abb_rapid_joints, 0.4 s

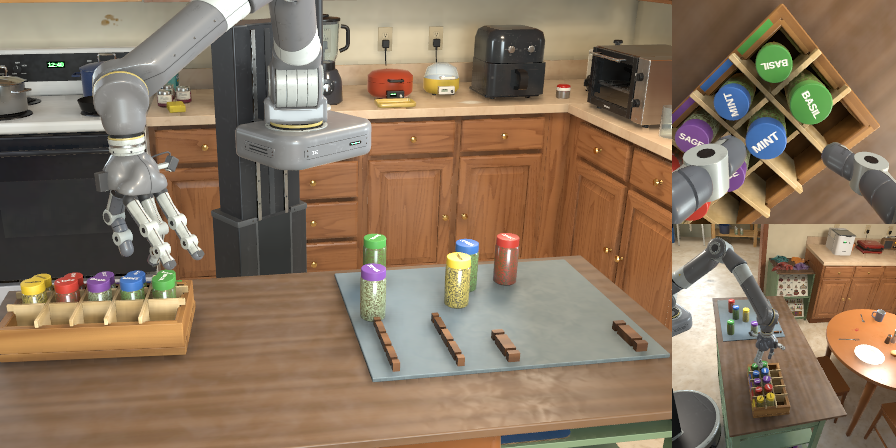R joints 36 44 -47 97 24 66 -124, 278 -539 162, 5 -1 -100, 99 13 5, 56, tips 0 -40 176, 30 122 159, 0 39 178, -30 124 157. Torso joints 886. Base. Camera 1413 -1100 660, -69 63 -35, 67 74 0
MoveAbsJ [35.5,44.3,-47.3,96.6,23.6,66.3,-124.5], vmax, fine, tool0;
g_MoveTo 55.7;
Set_thumb [0.0,-40.2,175.9];
Set_index [30.3,122.1,159.3];
Set_middle [0.0,38.8,178.3];
Set_ring [-30.3,124.3,157.0];
Set_torso [885.6];
Set_base [0.0,0.0,0.0];

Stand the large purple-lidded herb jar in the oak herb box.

MoveAbsJ [19.0,38.7,-50.2,107.1,24.3,61.3,-113.5], vmax, fine, tool0;
g_MoveTo 56.7;
Set_thumb [0.0,-41.4,175.8];
Set_index [30.3,125.5,156.0];
Set_middle [0.0,38.9,178.2];
Set_ring [-30.3,124.4,156.9];
Set_base [-0.1,0.0,0.0];
